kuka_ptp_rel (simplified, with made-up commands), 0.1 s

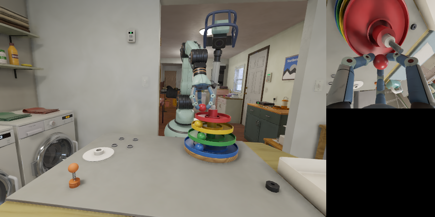R joints -6 -7 110 2 46 1, 440 57 222, 35 8 -93, 93 4 36, 32, tips 0 -24 146, 21 12 146, -21 12 146. Torso joints 202. Base. Camera 1110 -45 321, -98 -11 -17, -12 99 2

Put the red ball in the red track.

PTP_REL {A1 0.01, A2 0.18, A3 0.63, A4 0.04, A5 -0.83, A6 -0.06}
GRIP(17.5)
